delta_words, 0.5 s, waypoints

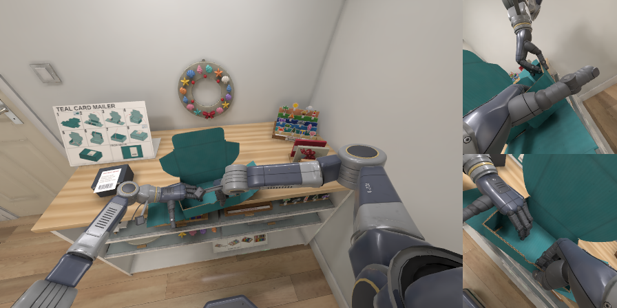R -39 562 345, 1 99 -16, -38 15 91, 0, tips 16 37 124, 21 49 125, 4 48 125, -12 47 122, -28 88 110. L -173 615 369, 43 89 15, -86 45 -22, 61, tips 123 -19 41, 22 -95 125, 10 -94 125, -13 -91 122, -31 -87 110. Base. Camera 1429, 0 67 74, 100 0 0

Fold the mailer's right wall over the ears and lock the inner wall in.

R right 0 cw 2t505538478i497476487m502489494r501496498l500502499 L right 1 up 1 tipnear 1 tipleft 1 close 4t500500500i499500500m500507501r501500500l500499500 B500500500
